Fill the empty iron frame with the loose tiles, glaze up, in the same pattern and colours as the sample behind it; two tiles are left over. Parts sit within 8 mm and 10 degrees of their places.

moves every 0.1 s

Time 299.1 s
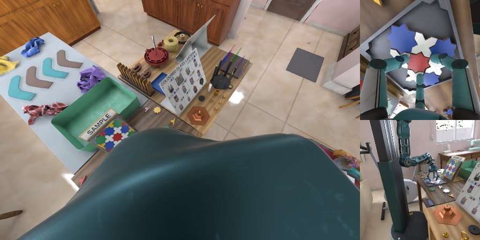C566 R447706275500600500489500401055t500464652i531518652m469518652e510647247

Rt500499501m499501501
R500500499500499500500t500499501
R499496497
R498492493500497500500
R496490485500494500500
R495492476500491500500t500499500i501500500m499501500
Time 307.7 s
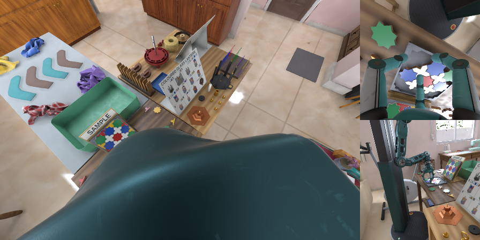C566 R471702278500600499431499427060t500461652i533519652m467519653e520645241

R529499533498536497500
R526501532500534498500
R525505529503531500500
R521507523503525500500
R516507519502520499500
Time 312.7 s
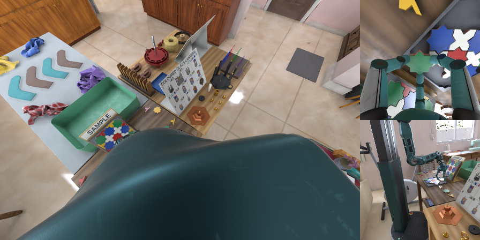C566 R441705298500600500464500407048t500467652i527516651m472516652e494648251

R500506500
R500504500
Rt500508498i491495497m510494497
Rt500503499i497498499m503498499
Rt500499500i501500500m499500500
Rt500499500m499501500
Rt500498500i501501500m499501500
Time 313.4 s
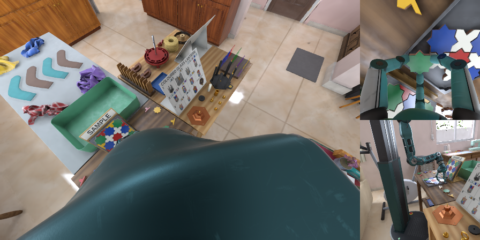C566 R441706298500600500464500407051t500465652i529517652m471517652e494648251

R500500500
hold
Ri502501500m498501500
Rt500499500
Ri502501500
Ri502501501
Rt500499501
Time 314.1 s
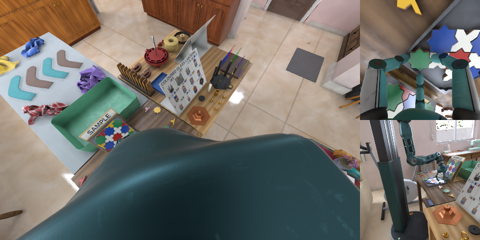C566 R441706298500600500464500407056t500463652i532518652m469518652e494648251

R503496502m499500500
R507492505
R514490510500502500500
R520491516500504499500t500499500i501500500m499501501
R529493523501506500500
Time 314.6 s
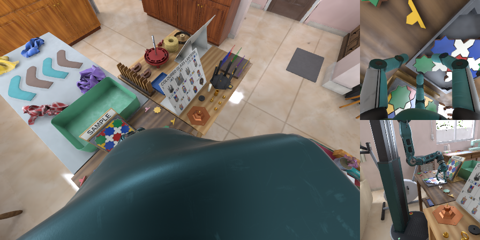C566 R447703303500600500460500408059t500462653i533519653m467519653e495648251

R536495528501506500500m499501500
R542497531500507500500
R544499534500508499500
R542502533501508499500
R539504530501507499500
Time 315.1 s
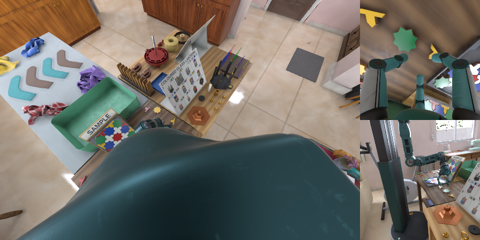C566 R469702319500600500449500414060t500462653i533519653m467519652e498648250

R532505525501506500500
R525506520501504500500
R517507514501503499500
R511506509
R506504505
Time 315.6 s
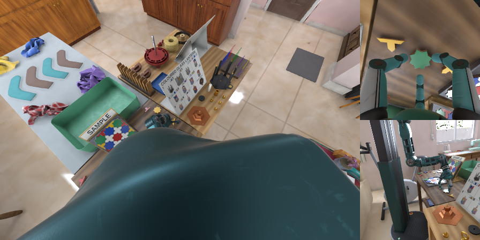C566 R479705327500600500444500417060t500462653i533519653m467519652e497648253

R503502502500501500500
hold
hold
hold
R500506501
R500512501t500502500i499499500m502499500
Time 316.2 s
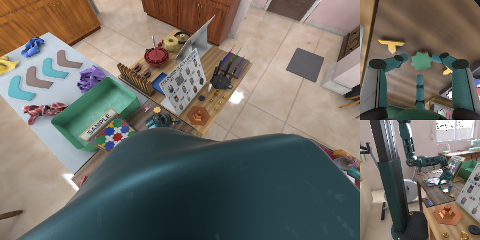C566 R479707327500600500443500418060t500462653i533519653m467519652e497648253

R500514500t500504499i495497499m504498499
R500512500t500503500i498499500m502499500
R500508500t500503499i497498499m502499499
Rt500506499i493496498m507496499
R500501500t500500501i500500501m501500500
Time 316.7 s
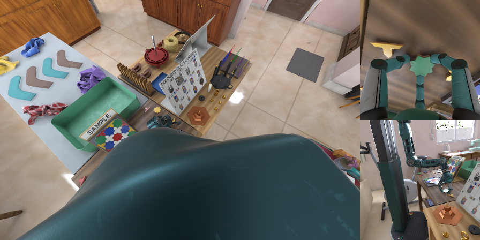C566 R479711327500600500443500418051t500466652i529517652m470517652e497648253

Rt500499501i501501501m498501501
Rt500503499i496498499m503498499
Rt500508497i489494496m510494497
Rt500512496i485491494m515491495
Ri486492495
hold
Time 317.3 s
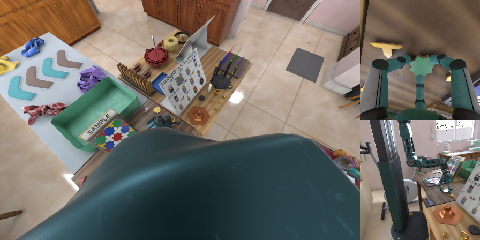C566 R479712327500600500443500418048t500468652i527516652m471517652e497648253

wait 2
R500499500
R500496500
R500492499
R499488496
R498484492
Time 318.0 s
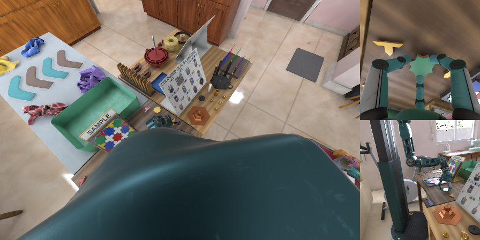C566 R479708326500600500443500418048t500468652i527516652m471517652e497648252

R496483484
R494485475
R492489464500501500500
R490493456
R488496449
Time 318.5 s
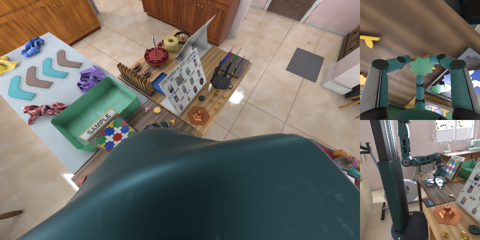C566 R475702310500600501442501418048t500468652i527516652m471516652e503648243

R488498446
R489500447499501500500
R490502452
R491504461
R492504469
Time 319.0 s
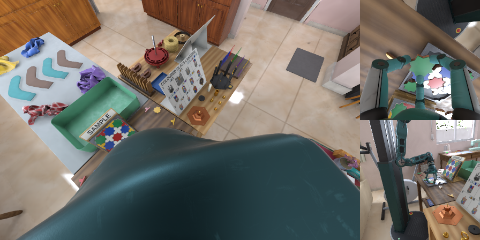C566 R470702284501600501442501419048t500468652i527516652m471516652e517645239

R494504478499501501500
R496503485
R498502492
hold
R500500499
hold
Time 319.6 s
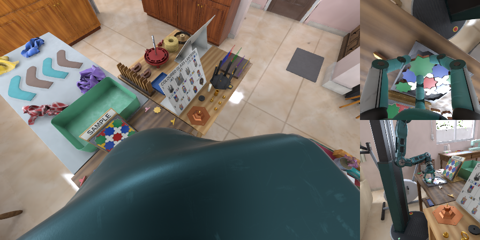C566 R469703280500600500441500419048t500468652i527516652m471516652e519645240

hold
R500503500
R501507500
R501508500
R501506499
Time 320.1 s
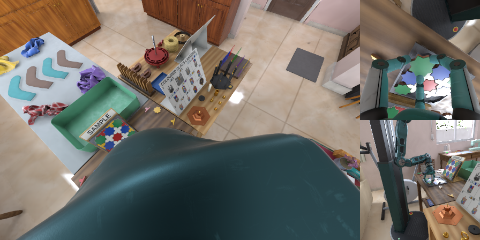C566 R469706280500600500441500419048t500468652i527516652m471516652e519645240

R500503499500501500500
R500502500t500508498i491494497m510494497
Rt500503499i497498499m503498499
Rt500499500i501500500m499500500
Rt500499500m499501500
Rt500498500i501501500m499501500
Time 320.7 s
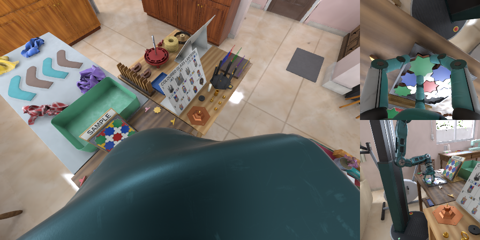C566 R469707280500600500440500420051t500466652i529517652m470517652e519645240

Rt500498500i502501500m499501500
hold
hold
Rt500499500i501501500
Rt500498500m499501500
Ri501501500
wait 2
R501495503500502500500
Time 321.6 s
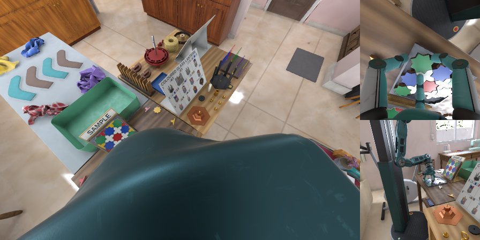C566 R469707280500600500440500420057t500463652i532518652m468519652e519645240

R503491508500504500500
R506490518500509500500
R510491527500514500500t500502500i498499500m502499500
R514493538500520499500t500507500i493496500m507496500
R517495547500524499500t500511500i490494500m510494500
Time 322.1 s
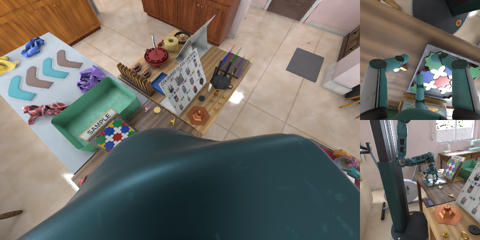C566 R473702291500600500426499433053t500465652i530517652m470517652e512646238

R519498554501528499500t500511500i490494500m510494500
R521499558501530499500t500502500i498499500m502499500
R522499560501531499500t500505498i493496497m507496497
R522500560500531499500t500503500i498499500m502499500
R521502556500529499500t500504499i496497499m504497499
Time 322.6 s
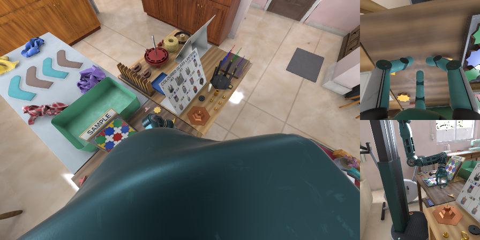C566 R484702320500600499402499479029t500476651i520511651m480511651e495647257

R519503551501527499500t500505499i493496498m507496498
R515505541501522499500t500499501i501501501m499501501
R511506533501518499500t500502500i497499499m503499499
R508506523501512500500t500498501i504502502m496502502
R505505515501508500500t500499501
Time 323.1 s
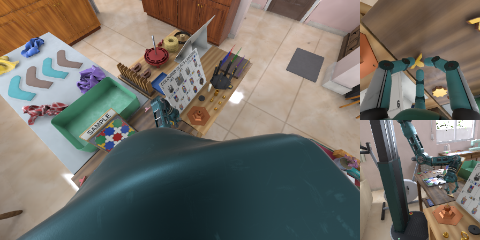C566 R491704340500600500401500516024t500478651i517510651m483510651e491642279

R503504508
R501502503500502500500
hold
hold
R500506500
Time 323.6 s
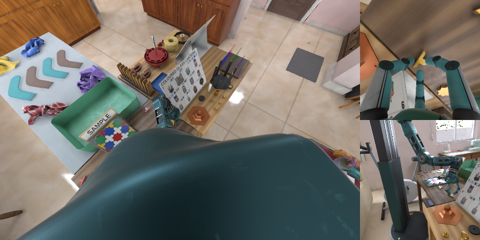C566 R492705342500600500402500520029t500477653i520511652m480511652e491641282

R500513500t500502500i499499500m501499500
R500515500t500504499i496498499m504498499
R500512500t500502500i499499500m501499500
R500507500t500502499i498499499m502499499
R500503500t500505498i495497498m505497498
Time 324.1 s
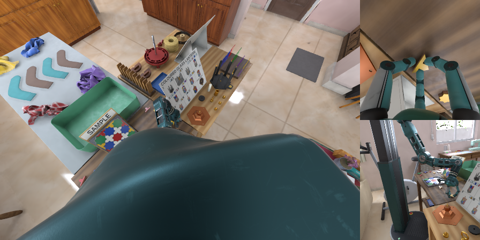C566 R492711342500600500402500520024t500480652i517510652m482510652e490640283

R500501500t500504500i497498501m503498501
hold
Rt500502501i503502501m497502501
Rt500503501
Rt500504501
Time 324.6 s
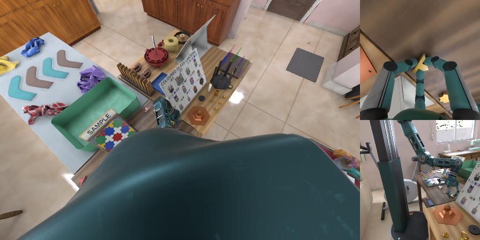C566 R492711342500600500402500520020t500485652i517510652m482510652e490640283

Rt500504500
Rt500506500
Rt500506499
Rt500503498i496498498m504498498
Rt500505496i491495496m509495496
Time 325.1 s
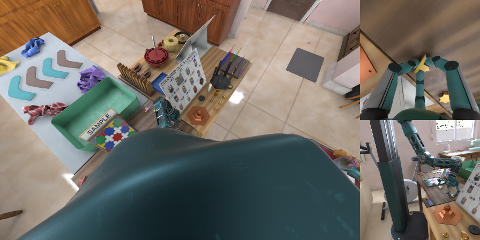C566 R492711342500600500402500520019t500489653i519511652m481511652e490640283

Rt500508495i488493495m512493495
Ri490495496m510495496
Ri493496497m507496497
hold
hold
hold
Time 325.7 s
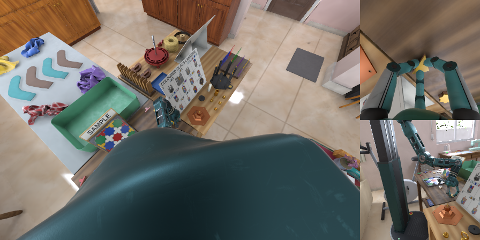C566 R492712342500600500402500520014t500489652i515509651m485509651e490640283

R500497500
R500493499
R498487496500498499500
R496484492500496499500
R493484485500491500500i494495497m506495497
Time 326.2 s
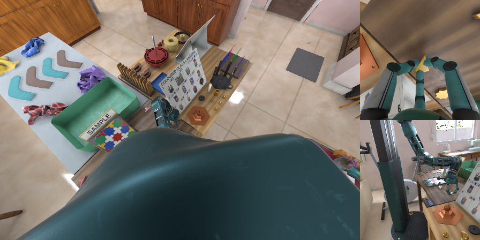C566 R491706340501600500401501516014t500489652i515509651m485509651e490641280

R489485478500486500500i494495497m506495497
R484489468500480500500i494495497m506495497
R480493460500476500500i494494497m506495497
R477496453499472500500i494494497m506494497
R476498450499469500500i494494497m506494497
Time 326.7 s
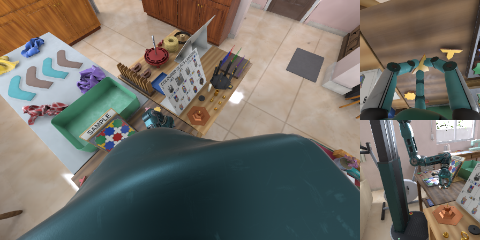C566 R481701321501600500403501475014t500489652i515509651m484509651e493647260

R475500449500468501500i494494497m506494497
R475501450500469501500i494494497m506494497
R476501453499471501500i494494497m505494497
R478502457499473500500t500509495i494494496m505494496
R482504465499478501500i494493496m505494496
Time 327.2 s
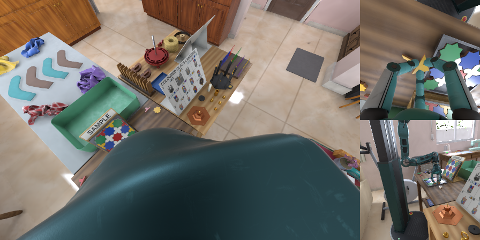C566 R469702297501600501429502430014t500489652i515509651m484509651e506647243

R486504472499483501500i495493496m505494497
R490504480499488501500i495493497m505494498
R493503487499492501500i495493497m505494498
R496502493499496501500i495493497m505493497
R498501497500498500500i495493497m505493497
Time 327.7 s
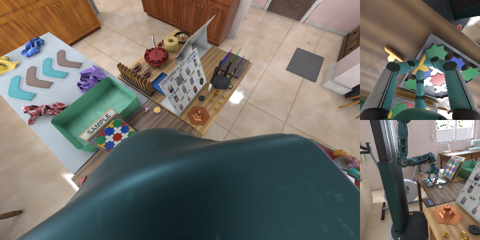C566 R465703289500600500441500419014t500489652i515509651m484509651e512647241

Ri495493497m505493497
Ri495493497m505493497
Ri495493497m505493497
Ri495493497m504493497
Ri495493497m504493497
R500503500i496493497m504493497
R500506500i496493497m504493497
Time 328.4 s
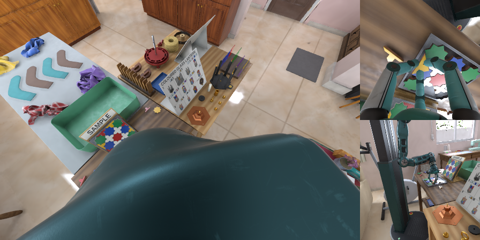C566 R465704289501600500441501419014t500489652i515509651m484509651e512647241

R500507500i496493497m504493497
R500506500500499501500i496493497m504493497
R500504500i496493497m504493497
R500502500500500500500t500507497i497494498m503495498
Rt500502499i499498499m501498499
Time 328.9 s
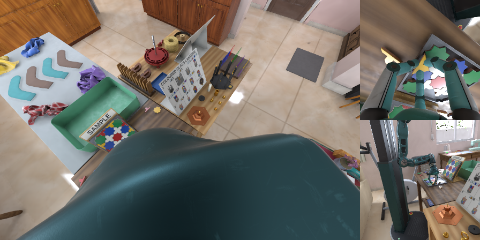C566 R465706289500600500442500419015t500489652i515509651m484509651e512647241

Rt500499500i501500500m499500500
Rt500499500i501501500m499501500
Rt500498500i502501500m498501500
Rt500498499i502501500m498501500
Rt500494499i505503500m495503500
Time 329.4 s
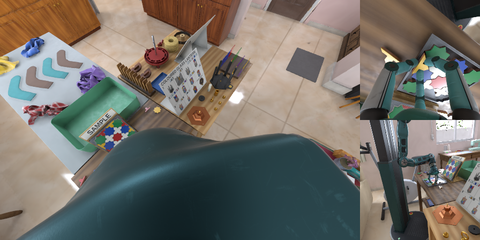C566 R465706289500600500442500419020t500485652i518510651m482510651e512647241

Rt500492500i505503501m495503501
Ri503502501m497502501
Ri500500501m500500501
Ri498499500m502499500
Ri498499500m502499500
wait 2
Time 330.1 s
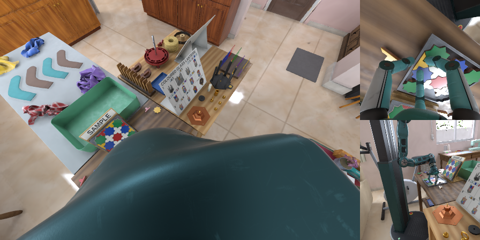C566 R465706289500600500442500419029t500478652i520511652m480511652e512647241

R501496502500499500500
R502492505500498500500
R503490511500495500500
R504491517500493500500t500499500i501500500
R506495524500490500500
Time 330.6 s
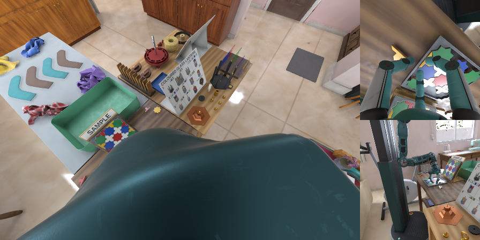C566 R467703296500600500450500413029t500477652i520512652m480511652e510647240

R507499529500489500500
R507503527500489500500
R506506522501491500500
R504507515501494500500
R502506510501496500500
